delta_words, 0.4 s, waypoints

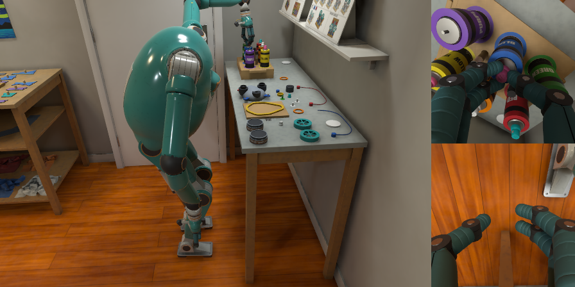R -136 1121 1007, -1 100 -1, -4 1 100, 30, tips 0 -24 145, 12 23 147, -12 23 147. L 177 432 1901, 11 99 -11, -51 15 84, 1, tips 0 12 145, 12 -8 146, -12 -5 146. Base. Camera 1435, -2 51 86, 100 4 0

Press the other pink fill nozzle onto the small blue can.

R close 1t500500500i500500500m500500500 L down 8 close 1t500487494i500512495m500511495 B500500500
